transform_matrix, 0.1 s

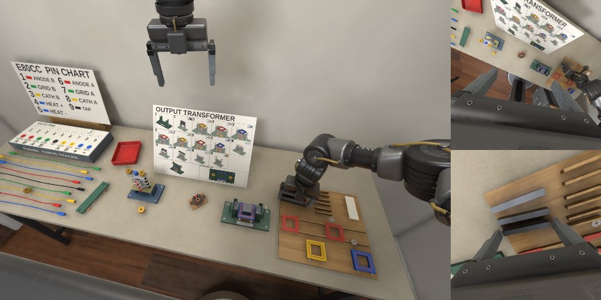R 546 -174 29, 0 0 -100, -11 -99 0, 103. L 539 195 499, 0 0 -100, 24 -97 0, 110. Base. Camera 128 16 737, 65 13 -74, 20 -98 0
right matrix: 0.994 -0.111 0.000 0.546 -0.111 -0.994 0.001 -0.174 0.000 -0.001 -1.000 0.029; gripper: 0.103
left matrix: 0.971 0.239 0.000 0.539 0.239 -0.971 -0.002 0.195 0.000 0.002 -1.000 0.499; gripper: 0.110
base: 0.000 0.000 0.000

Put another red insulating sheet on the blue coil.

right matrix: 0.961 -0.277 -0.001 0.535 -0.277 -0.961 0.001 -0.172 -0.001 -0.001 -1.000 0.051
left matrix: 0.971 0.239 0.001 0.539 0.239 -0.971 -0.002 0.195 0.000 0.002 -1.000 0.499
